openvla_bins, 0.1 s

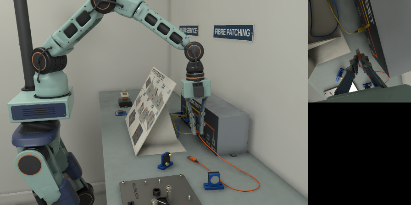R 158 96 1019, 7 97 22, 99 -9 7, 12. Base. Camera 460, -1 -96 -27

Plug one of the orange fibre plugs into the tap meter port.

127 121 134 127 142 132 1 128 128 128
